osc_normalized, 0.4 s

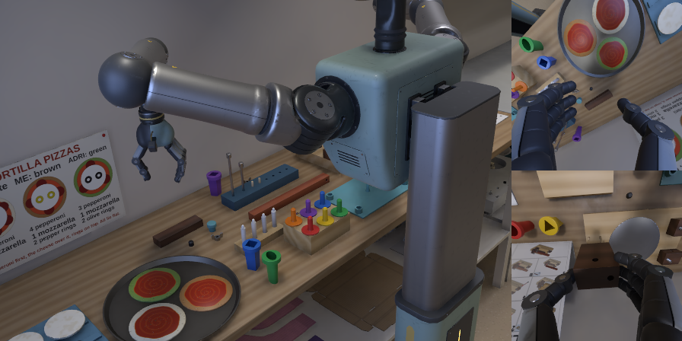R 571 -666 239, 13 3 -99, -2 100 3, 56, tips 0 -37 144, 23 34 146, 0 37 147, -23 36 147. L 477 349 310, 0 -1 -100, 65 76 -1, 62, tips 0 41 144, 23 -39 146, 0 -39 147, -23 -39 147. Base. Camera -626 945 949, 68 -56 -47, -66 -75 -8

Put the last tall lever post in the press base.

[0.011, 0.002, -0.030, 0.001, 0.002, 0.014, 0.34, 0.000, 0.000, 0.000, 0.000, 0.000, 0.000, 0.000, 0.000, 0.000, 0.000, 0.000, 0.000, 0.000, 0.000, 0.000, 0.000, 0.000, 0.000, 0.00, 0.000, 0.000, 0.000, 0.000, 0.000, 0.000, 0.000, 0.000, 0.000, 0.000, 0.000, 0.000, 0.000, 0.000, 0.000]
